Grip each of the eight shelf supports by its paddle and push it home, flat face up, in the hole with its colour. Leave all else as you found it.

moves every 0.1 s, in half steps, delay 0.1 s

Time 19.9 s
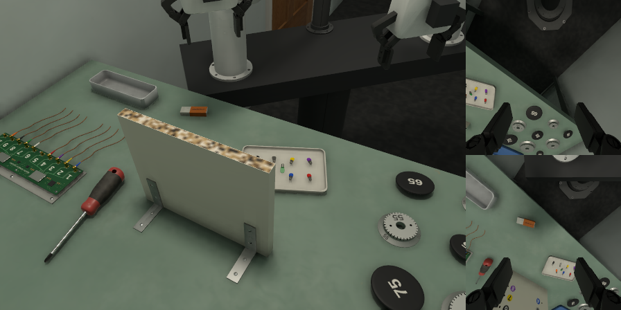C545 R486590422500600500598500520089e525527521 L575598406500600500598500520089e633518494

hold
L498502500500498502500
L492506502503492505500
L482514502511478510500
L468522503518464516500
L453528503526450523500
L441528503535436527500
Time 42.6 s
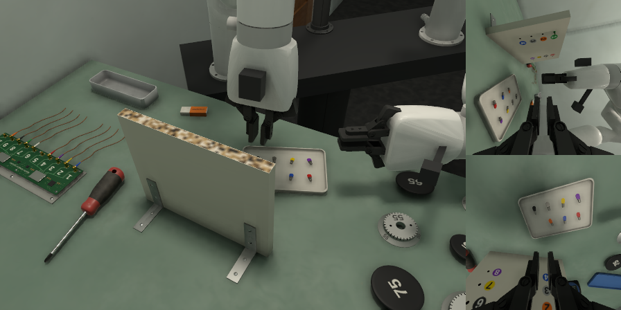C545 R506607371496600492594501465013e484512474 L541607365400500501500402517010e634561455

R499562558533486490500
R499560549531488491500
R500554537525490492500
R499546523521492493500
R501532512514494497500
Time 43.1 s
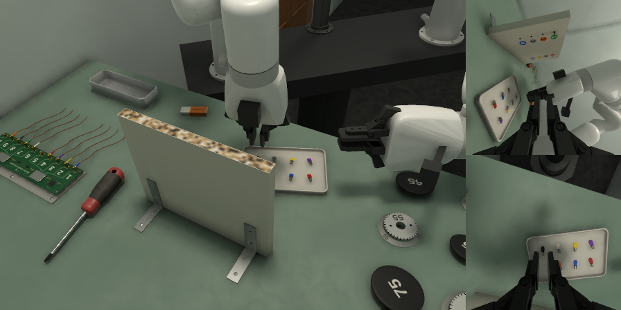C545 R505622384504598518597501475013e471517465 L541607365400500501500402517010e634560455

R499524504510496498500
R500512502
R498508499
hold
hold
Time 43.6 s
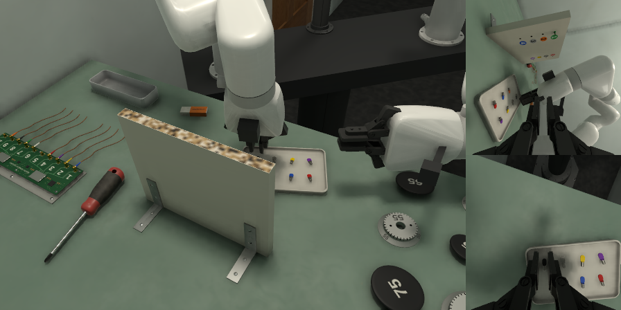C545 R505627386505596526598500478013e466521459 L541607365400500501500401517010e634561455

R500500500
hold
hold
hold
hold
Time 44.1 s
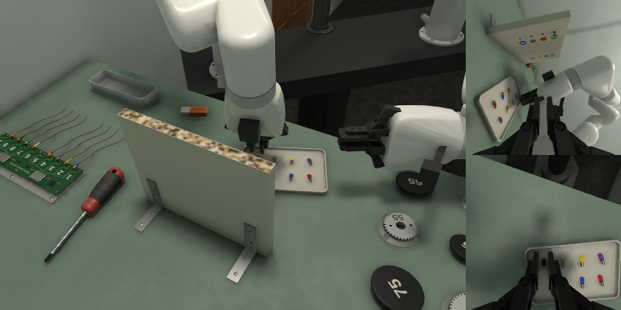C545 R505628386505597525598500479013e466521459 L541607365400500501500402517010e634561455

hold
R500506498500498500500
R501514496
R501518498
R500514498
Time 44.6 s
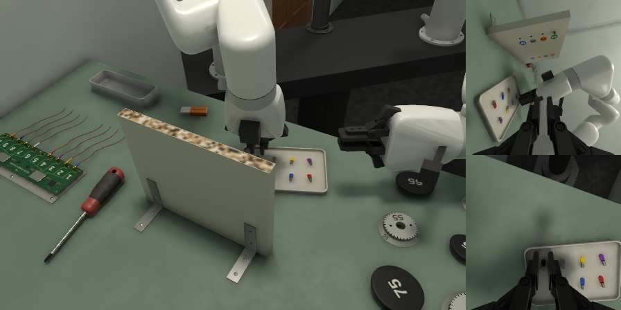C545 R505628386505597526598500479013e466522458 L541607365400500501500402517010e634561455

R500510500
R500510500
hold
hold
hold
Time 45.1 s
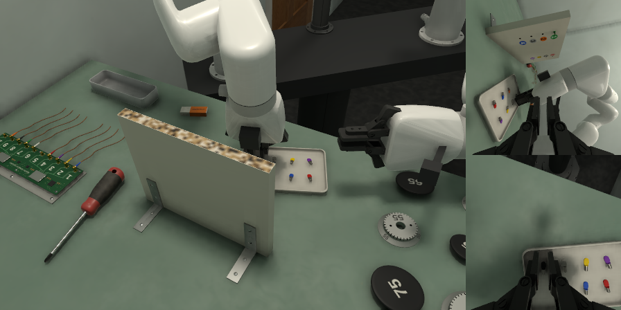C545 R506631385505597525598500479013e465522457 L541607365400500501500402517010e634561455

R500502502
R500500500
hold
R500500500
hold
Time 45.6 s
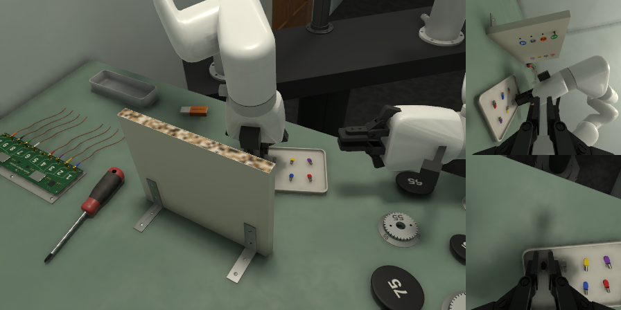C545 R506631385505597526598500479013e465522457 L541607365400500501500402517010e634561455

hold
hold
hold
hold
R500500500500500500487
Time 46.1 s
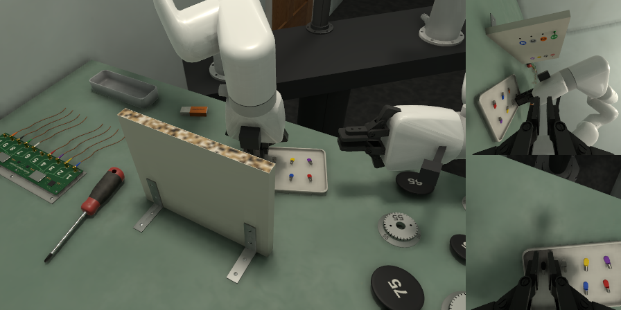C545 R506631385505597526598500479013e465522457 L541607365400500501500402517010e634561455

hold
hold
hold
R500494500
R500486500
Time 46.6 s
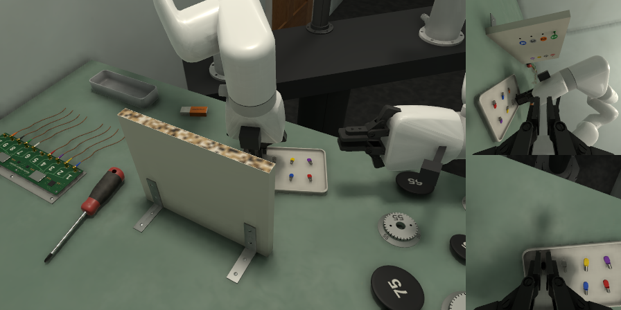C545 R505631385505597526598500479007e465522457 L541607365400500501500402517010e634561455

R504474499500498498500
R508462498501496498500
R521448493501492496500
R545436490503488493500
R564434485504486493500
